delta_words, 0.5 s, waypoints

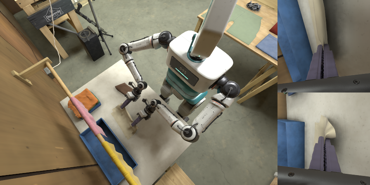R -174 1099 382, -64 65 -41, 55 76 35, 2. L -82 1100 238, -64 65 -41, 54 76 35, 2. Base. Camera 1152, -3 91 42, 100 4 0

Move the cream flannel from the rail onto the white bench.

R right 17 down 12 away 11 tipnear 1 tipleft 1 close 2 L right 17 down 12 away 11 tipnear 1 tipleft 1 close 2 B500500500
